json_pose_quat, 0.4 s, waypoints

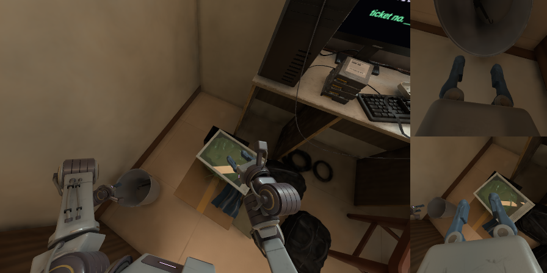R 388 -54 785, 63 44 -64, 57 -82 0, 36. L 187 527 403, 29 20 -94, -89 41 -19, 48. Base. Camera 222 15 1217, 45 11 -89, 24 -97 0
{"right": {"position": [0.388, -0.054, 0.785], "rotation": [0.127, -0.863, -0.270, -0.408], "gripper": 0.036}, "left": {"position": [0.187, 0.527, 0.403], "rotation": [0.179, -0.545, 0.819, 0.003], "gripper": 0.048}, "base": [0.000, 0.000, 0.000]}

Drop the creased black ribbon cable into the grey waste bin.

{"right": {"rotation": [0.128, -0.863, -0.270, -0.407]}, "left": {"position": [0.195, 0.519, 0.456], "rotation": [0.183, -0.543, 0.817, 0.070]}}
